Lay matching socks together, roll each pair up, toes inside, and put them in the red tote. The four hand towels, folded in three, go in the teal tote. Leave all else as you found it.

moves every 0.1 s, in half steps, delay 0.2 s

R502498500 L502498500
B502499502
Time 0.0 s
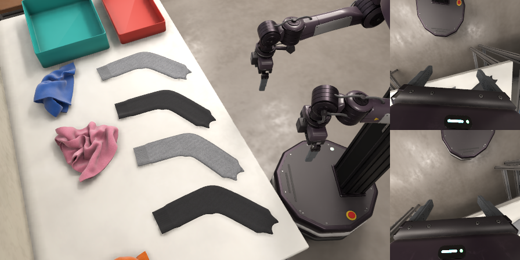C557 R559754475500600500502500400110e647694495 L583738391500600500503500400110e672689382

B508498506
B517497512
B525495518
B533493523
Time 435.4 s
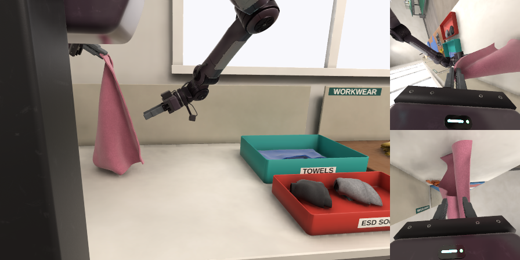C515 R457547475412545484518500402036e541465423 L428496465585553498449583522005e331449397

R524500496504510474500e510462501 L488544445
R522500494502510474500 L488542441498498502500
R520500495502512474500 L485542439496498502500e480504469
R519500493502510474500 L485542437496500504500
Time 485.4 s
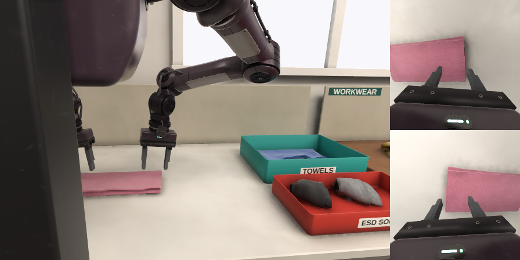C515 R469585444487599500404487474062e543498414 L412585438514599503401514504062e342491401

R498504500498510502500 L502504502498490498500
L500500498
hold
hold
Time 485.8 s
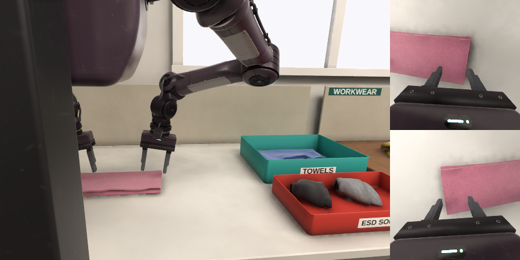C515 R468588445483599498402483490062e543500413 L413588439518598501402518489062e342493400

R502508494 L500508494
R501516490 L501516492
R501524488502500500500 L501522488
R499526488 L501526488
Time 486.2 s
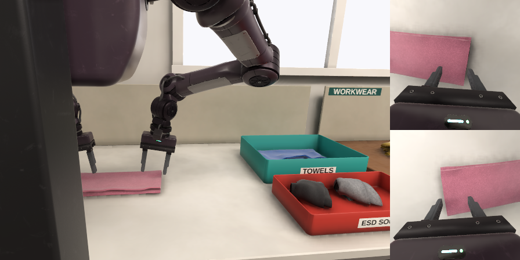C515 R469589444483598497402483490062e543500413 L413589438517598501402517489062e342493400

R499522490 L499524490502500500500
R500518494 L500518496
R500514498 L500514498
R500510498 L500512498
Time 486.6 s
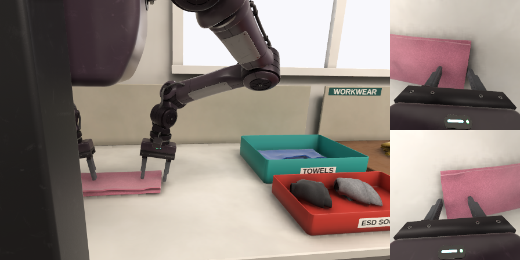C515 R468595443483599498402483490062e543502411 L413594436517598502402517489062e343496399

R500506498 L500506498
hold
L500500498
hold
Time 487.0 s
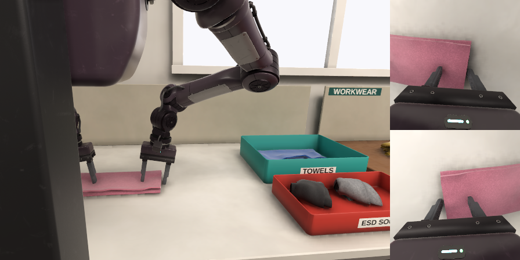C515 R468597443483599498402483490062e542503411 L413597436517598502402517489062e343497399

hold
R498500496500498502486 L504500498500502496490
R494502496500498506500 L508500499500502494490
R492502497498500506500 L510502499500500494490
R488504497499500508500 L514504499502500494500
L512504499502500494490
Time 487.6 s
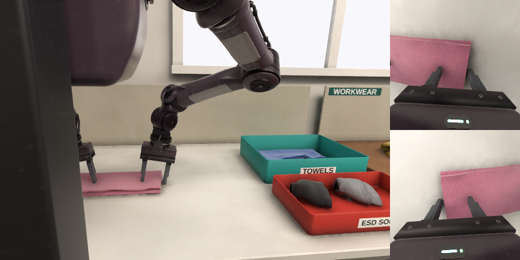C515 R468597443482598498402482489063e543503410 L413597436519598502402519490063e343497398

R496502498500500502497 L506502500500500496493
hold
hold
hold
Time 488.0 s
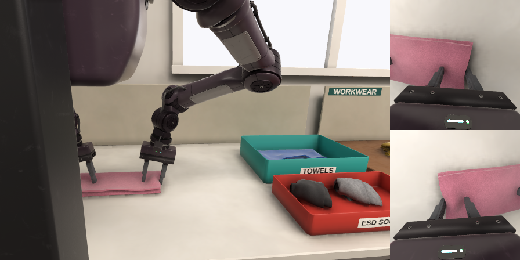C515 R467597442479598498403479489046e543503410 L414597436521598502403521489053e343497398

hold
hold
R494502498500500506490 L504502498502500494490
R490502499501500510500 L508502497501500492500
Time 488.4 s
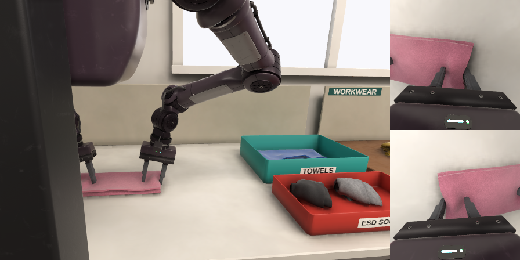C515 R467597442479598498403479489046e543503410 L415597437521598502403521489046e343497398

R486504499499500510500 L504502498501500492500
R484504499499500510500 L506502498501500492500
R482504499501500510500
R490504499500500506500 L504504498500500496500
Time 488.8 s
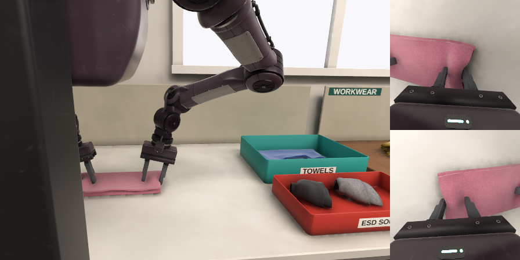C515 R466597442474597497404474489038e544503409 L416597437526596503404527490037e341498396

R494504498500500504497
L504504498
hold
hold
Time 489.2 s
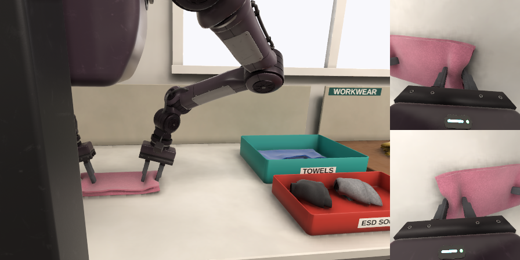C515 R465597442472596497405472489034e544504409 L416597437527596503404527490037e341498396

hold
R500500500500500500500 L500500500500500500500
R500500500500500500503
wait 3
R502500500500500500497
